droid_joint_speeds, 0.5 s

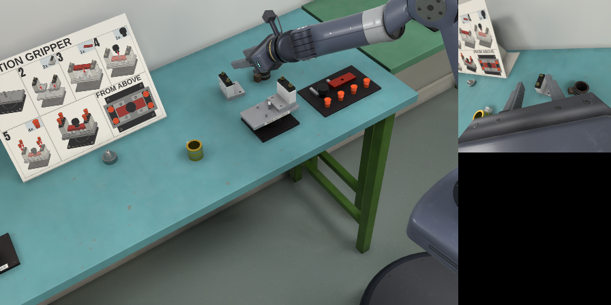R joints -16 40 81 110 -1 69, 710 187 159, 82 23 -52, 28 -96 1, 46. Torso joints 471. Base. Camera -203 880 1030, 57 -38 -73, -63 -77 -9

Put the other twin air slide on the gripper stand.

[-0.23, 0.30, -0.44, 0.15, -0.82, 0.32, 0.58, 0.000, 0.000, 0.000, 0.000]
